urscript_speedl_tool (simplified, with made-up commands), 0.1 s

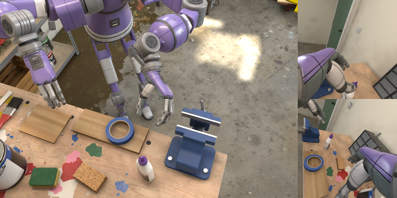R -345 629 483, 0 100 0, 40 0 -92, 96, tips 15 -12 123, 21 106 124, 4 106 125, -13 107 122. L -46 649 376, -43 57 -70, -85 0 52, 51, tips 15 -14 124, 21 -79 126, 4 -80 125, -13 -80 121. Camera 1793, -6 83 56, 100 7 0

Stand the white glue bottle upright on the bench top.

right: speedl(in_tool([0.000, 0.000, 0.000, 0.00, 0.00, 0.00]), a=5)
right: rq_move(0)
right: set_thumb([0.000, 0.000, 0.000])
right: set_index([0.000, 0.000, 0.000])
right: set_middle([0.000, 0.000, 0.000])
right: set_ring([0.000, 0.000, 0.000])
left: speedl(in_tool([0.008, 0.005, -0.015, 0.00, 0.00, 0.00]), a=5)
left: rq_move(121)
left: set_thumb([0.000, 0.000, 0.000])
left: set_index([0.000, 0.000, 0.000])
left: set_middle([0.000, 0.000, 0.000])
left: set_ring([0.000, 0.000, 0.000])
